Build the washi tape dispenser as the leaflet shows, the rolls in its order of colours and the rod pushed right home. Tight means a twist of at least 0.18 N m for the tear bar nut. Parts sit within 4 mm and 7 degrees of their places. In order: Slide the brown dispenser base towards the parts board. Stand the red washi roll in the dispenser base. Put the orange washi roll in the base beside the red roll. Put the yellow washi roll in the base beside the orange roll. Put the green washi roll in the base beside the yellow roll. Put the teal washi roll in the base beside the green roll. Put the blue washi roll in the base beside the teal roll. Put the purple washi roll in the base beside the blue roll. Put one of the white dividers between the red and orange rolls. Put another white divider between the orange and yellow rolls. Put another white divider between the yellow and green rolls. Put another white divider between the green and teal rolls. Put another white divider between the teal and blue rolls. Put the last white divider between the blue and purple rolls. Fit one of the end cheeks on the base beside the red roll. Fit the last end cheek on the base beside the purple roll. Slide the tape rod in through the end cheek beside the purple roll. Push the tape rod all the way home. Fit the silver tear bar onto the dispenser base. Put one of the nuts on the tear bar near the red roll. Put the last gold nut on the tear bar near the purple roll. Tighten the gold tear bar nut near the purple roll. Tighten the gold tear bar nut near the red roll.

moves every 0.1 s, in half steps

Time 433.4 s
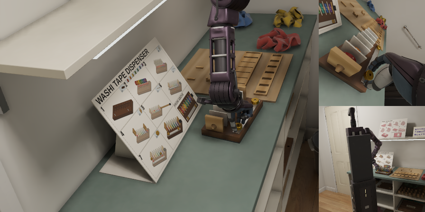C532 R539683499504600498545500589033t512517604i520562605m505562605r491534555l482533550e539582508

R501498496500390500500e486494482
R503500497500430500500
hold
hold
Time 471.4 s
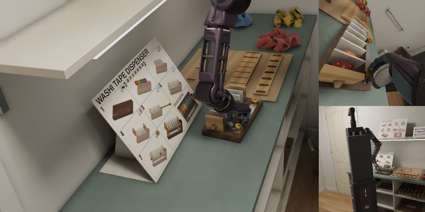C532 R539684499507600499582495557018t512525604i519555605m505555605r492534548l482534544e539584507

R502498500500514500500
R501498502500526500500r500501499l500501499
R501498502500530500500
R504498501500530500500
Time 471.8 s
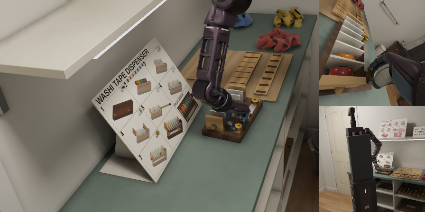C532 R539684499506600497590495544018t512525604i519555605m505555605r492535548l482535543e540584509

R504498501500532500500
R504498501500532500500
R504498501502532500500r500501499
R504498501502532500500
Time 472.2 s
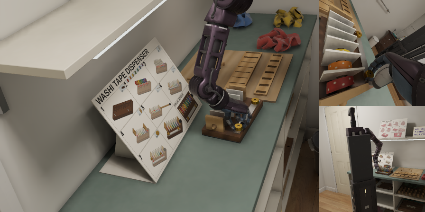C532 R539684499505600496598495522018t512525604i519555605m505555605r492535547l482535543e541584511

R504498501500532500500
R504498501500532500500
R504498501500532500500
R504498501500532500500
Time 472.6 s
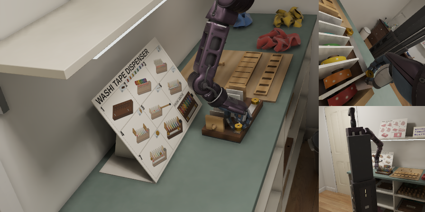C532 R539684499504600495600495498018t512525604i519555605m505555605r492536547l482535543e543584513

R504498501500532500500
R504498501500532500500
R504498501500530500500
R504498499500530500500
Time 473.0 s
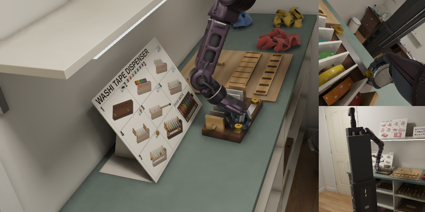C532 R539684499503600494597495475018t511525604i519555605m505555605r492536547l482535543e545584516

R504498499500532500500
R504498499500532500500
R504498499500532500500
R504498499500532500500
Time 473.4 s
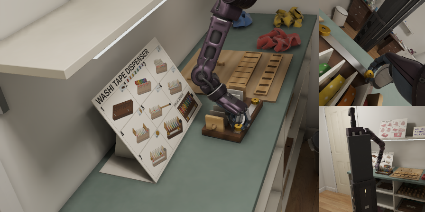C532 R539684499502600494588495453018t510525604i519555605m505555605r492536547l482535543e548584520

R504498499500532500500
R502498499500532500500
R502498499500532500500t509531486i499485495m499484493
R502498499500530502500
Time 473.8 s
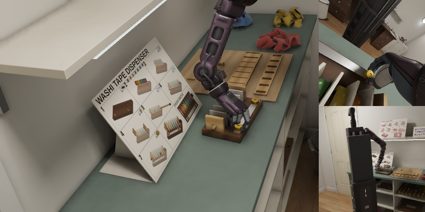C532 R539684500501600494574495433018t509525604i519555605m505556605r492536547l482535543e550583523

R502498499500494500500
hold
Rt510531485
hold
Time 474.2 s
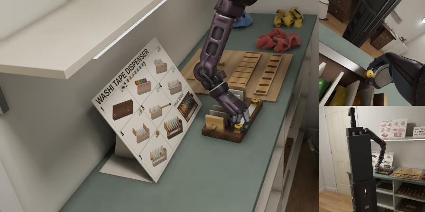C532 R539684500501600494576495435018t510525604i521554605m505556605r492536547l482535543e550584523

hold
R502498499500520502500
R502498499501536502500
R504498501501540502500
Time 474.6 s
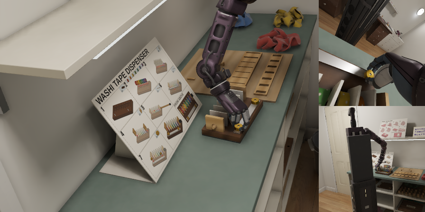C532 R539684500499600494565496424017t513525604i521554605m505556605r492536547l482535543e551583525

R504498501500536500500
R500500498500522500500t506530486m500482492
R499500498500510500500
hold
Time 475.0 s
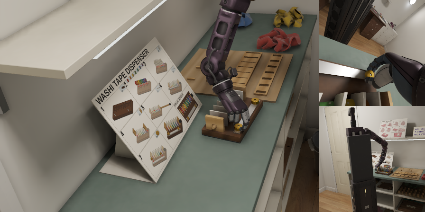C532 R540684500498600494553496416017t513526604i521553605m507557605r492536547l482535543e554582528

hold
R502500500500518500500
R502500500500536500500
R504500501500540500500
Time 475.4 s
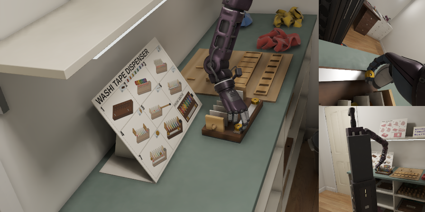C532 R540684500497600494539496408017t511526604i521553605m508557606r492536547l482535543e555582530

R504498499500536500500t508530486m497481491
R502498499500522500500
Rt511530485m497480490
hold
hold
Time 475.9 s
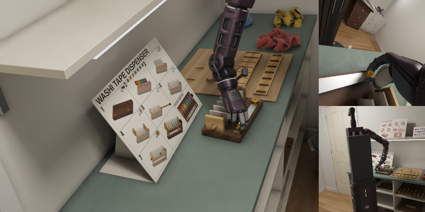C532 R540684500497600495527496404017t510526603i521553605m506558605r492536547l482535543e558581532

R502500499502510500500
R502500499502520500500t512530485
R502498499500522500500
R500498498500520502500
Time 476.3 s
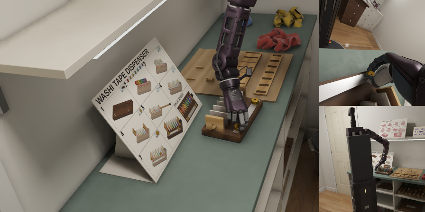C532 R541684499496600495517496401001t521538600i520548603m506555604r492536547l482535543e559580534

Rt496518491i498490496m499483493
R499500504500504500500t495512495i498488496m499492498
R499500504
Rm499495499
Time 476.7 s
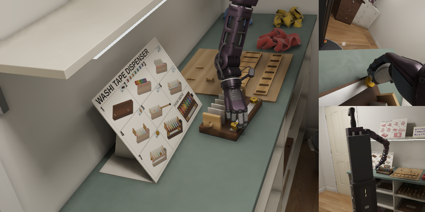C532 R540684499496600495511496401000t518545598i519549604m505543601r492536547l482535543e560580534

Rt495484507i501500501m501506505r500500502l500500501
Rm501508505r500498506l501498505
R500500498m501509505
Rt496490502m500503501l500499504
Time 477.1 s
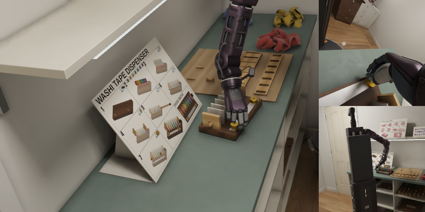C532 R541684500496600495511496401004t516534604i520549605m506550606r492534552l482533547e560580535

Rt496492501m500499500r500500502l500500502
Rt495493501r500500502
Rm500499499l500500501
Rt495495501r500500502l500500502
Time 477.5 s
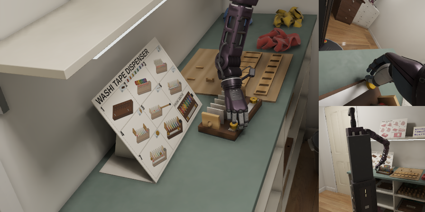C532 R541684499496600495511496401008t514529604i520549605m506550606r492534554l482533549e560580535

hold
hold
hold
Rt496497500
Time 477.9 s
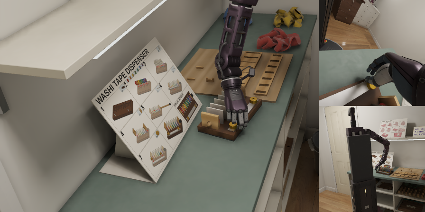C532 R541684500496600495511496401010t513528605i520549605m506550605r492534555l482533550e560580535

R499498498t497491500i500507500m500506500
R499490498t497483499i500513500m500512500
R498482500t497482499
R500478498t498487499
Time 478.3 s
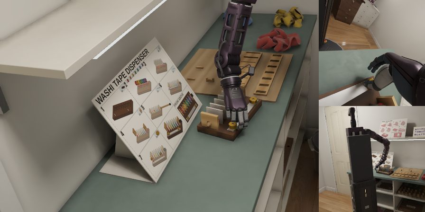C532 R540682500496600496511496401034t510514604i520560605m506560605r492534555l482533550e560578536

R501478496500498500500t501499500
R501486496504488501500t503505500
R499494498508474502500t503507501
R496498499506450501500
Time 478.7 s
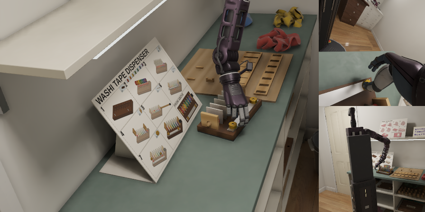C532 R540679500495600498521499402036t512514604i520562605m506562605r492534555l482533550e558575536

R494500500502424500500
R491502502500410500500
R491502502502404499500
R491502502502402499500
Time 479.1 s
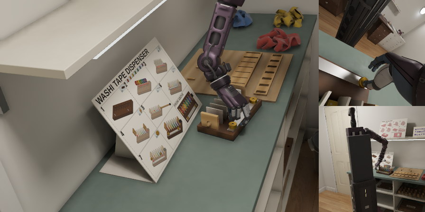C532 R538679500496600496574500433033t512516605i520562605m506562605r492534555l482533550e550578528

R491500502502400500500
R489500501500400500500
R489502503500400500500
R491502504502402500500
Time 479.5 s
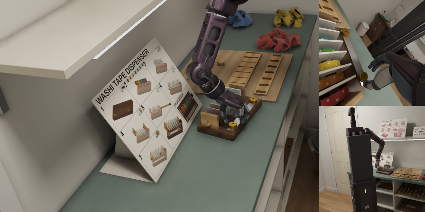C532 R536680501500600494600501502033t512516605i520562605m506562605r492534555l482533550e543580518

R491502502502408499500
R496508499500442498500
R500516498500478500500
R502518500
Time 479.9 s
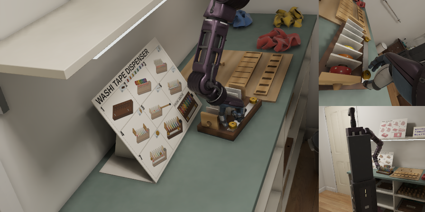C532 R535682502502600495589500545033t512516605i520562605m506562605r492534555l482533550e541582513

R502516499
R502510499
hold
hold
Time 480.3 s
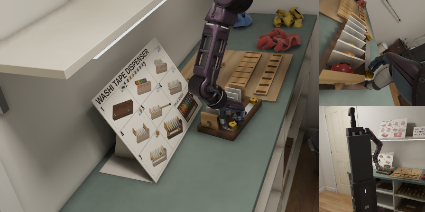C532 R535684502502600495589500545033t512516605i520562605m506562605r492534555l482533550e542584511

hold
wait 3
R502498499503500497500t500512500i500488500m500489500
R502498499504502493500
R502498499504502493500t500505499i499495500m500496500
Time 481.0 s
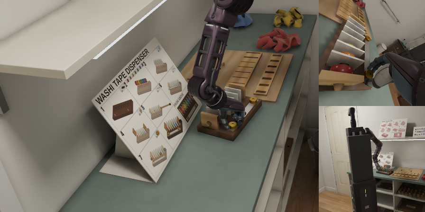C532 R535684502505600497590497544021t512523605i521556606m506556606r492534555l482533550e541585510

Rt501508497i498497498m499498498r500500499l500500499
R500500498500502500500t503522491i498492496m499492495r500500497l500500498
Rt503527488i498488495m499488494l501500498
R502498499500504500500t502520492i499490496m500491496l501500498
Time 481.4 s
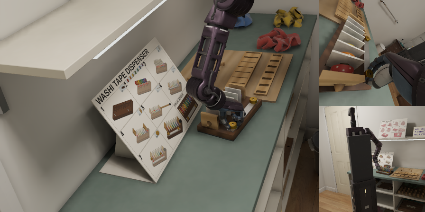C532 R535684502506600497590496543018t513525604i520556605m505556604r492534553l482533549e541585509

R502498499500506500500t502521492i498487496m500489496r500500498l501501498
Rr500500498
Ri498488497r500500498l500500498
hold
Rm500490496r500500498l500500498
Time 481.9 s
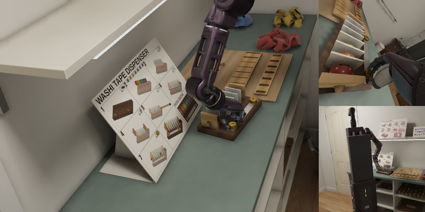C532 R535684502506600497591496541018t513525604i520555605m505555605r492534551l482533546e542585509

R502498499502504500500
R502498499502520500500
R502498500500534500500t502521492r499501498l500501498
R502498500500538500500
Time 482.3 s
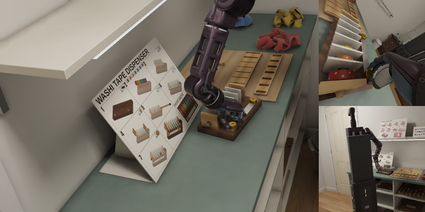C532 R535684502506600497596495528018t511525604i521555605m505556605r492534549l482534544e542586510

R502498499500536500500t505524491i498487496m499488495
R500498498500522502500t507527489i497486495m499486494r500501499l500501499
R501498496t509530487i497485495m499484493
Rr500501499
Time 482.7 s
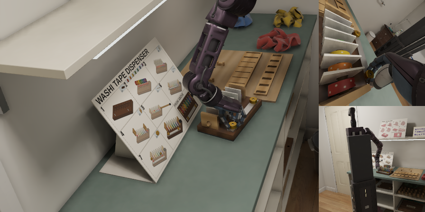C532 R535684503504600496599496512017t508526603i521554605m505556605r492535547l482535543e543586511

Rt510530487r500501500
R501498496500502500500i496485494
R503498497500510500500
R503498497500518500500t511529487
R501498496500522500500
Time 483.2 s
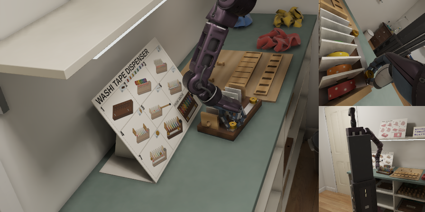C532 R535684503504600496600496505017t507526604i520554605m504556605r492536547l482535543e544586512

R501498496500522500500t512530486
hold
hold
R501498496498490500500t511523491i498488496m500488495
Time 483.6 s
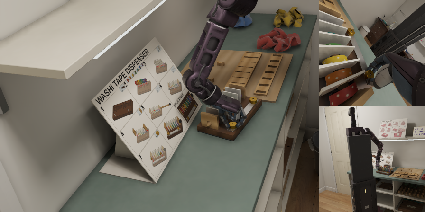C532 R535684503504600496600496496017t507526603i520554605m504556605r492536547l482535543e544586512

R501498494500478502500t504508498i499496499m500496499
R503498495499470504500t500499500i500501500m500501500
R503498495498466508500t499497500i499503500m500503500
R503498495499466506500t499496500i500505500m500505500
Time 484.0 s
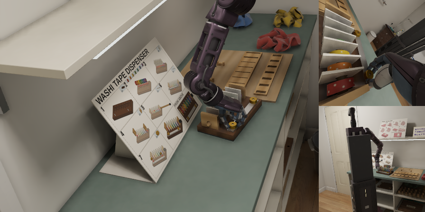C532 R535684502502600495599499516021t508523604i521556605m504557605r492536547l482535543e543585513

R503494497500468502500t501492500i499507500m500508500r500499504l500499503
R502484499500476500500t503493500i499506500m501504500r500499503
R502474500502486500500t504496500i499503500r500498506l501498505e489474512
R502462500502494500500r500500503l500500503
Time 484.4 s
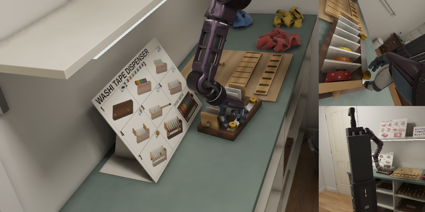C532 R535681502502600496594500534035t510516604i520563605m505563605r492535551l482534546e541582514

R500458498500498500500i500499500r500500503l500500501
R500474498r500500502l500500501
hold
R502498499
Rr500500501l500500501
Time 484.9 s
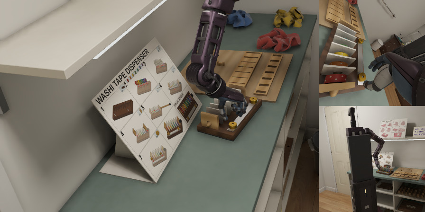C532 R535675502502600496594500535034t512516604i520562605m505563605r492534555l482534548e541577517

hold
R500498498t501494500i500507500m500507500l500500501
R500486498t501487500i500514500m500513500
R503474497i500512500
R511462490t500492500
